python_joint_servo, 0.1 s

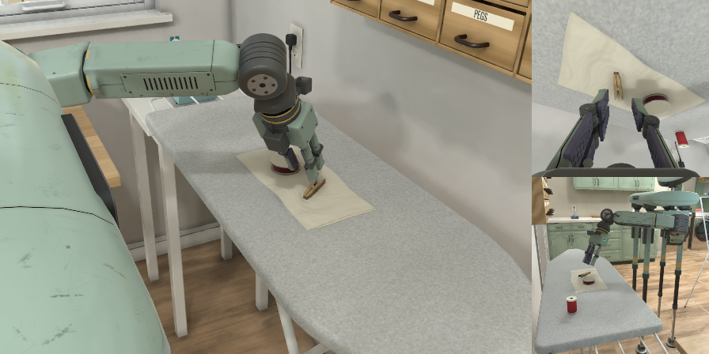R joints 24 109 86 93 97 77 -65, 444 -612 950, 26 -45 -86, 84 55 -4, 33. Torso joints 590. Camera -326 -158 1429, 78 -39 -49, -44 -90 1
arm.servo_j([0.420, 1.908, 1.498, 1.623, 1.698, 1.341, -1.127])
arm.gripper.move(0.033)
torso.move(0.590)

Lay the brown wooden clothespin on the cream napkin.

arm.servo_j([0.345, 1.903, 1.380, 1.711, 1.686, 1.432, -1.133])
arm.gripper.move(0.070)
